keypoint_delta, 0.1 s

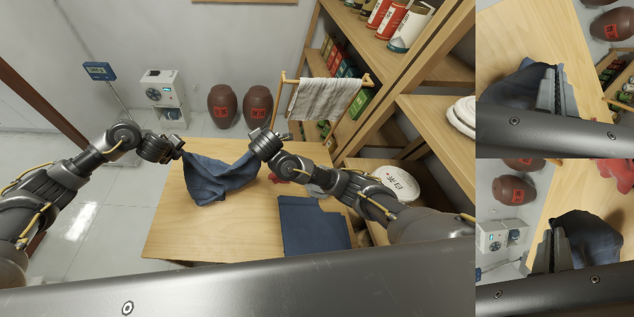R 85 525 446, 4 75 66, 51 55 -66, 2. L -246 578 456, 5 81 59, 66 -47 59, 4. Base. Head -6 54. Camera 1627, 0 81 58, 100 0 0

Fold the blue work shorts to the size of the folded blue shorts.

R501480507500491508493488515 L481486504499490511508489516 B500500500
